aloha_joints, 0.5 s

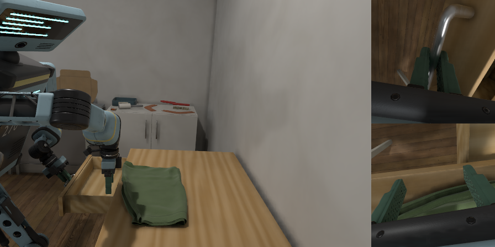R joints 118 8 -120 96 -87 61 -99, 433 -6 835, 0 0 -100, -10 100 0, 80. L joints 23 65 -90 133 -41 -73 14, 186 268 702, 63 0 -78, 78 0 63, 12. Torso joints 440. Base. Camera 631 -1014 1370, 8 96 -26, 100 -7 6
[0.397, 1.134, -1.563, 2.321, -0.708, -1.275, 0.244, 0.11, 2.063, 0.140, -2.088, 1.684, -1.526, 1.061, -1.730, 0.73, 0.440, 0.000, 0.000, 0.000]

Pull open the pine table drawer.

[0.364, 1.132, -1.580, 2.316, -0.750, -1.291, 0.251, 0.00, 2.064, 0.140, -2.088, 1.685, -1.526, 1.061, -1.729, 0.73, 0.440, 0.000, 0.000, 0.000]
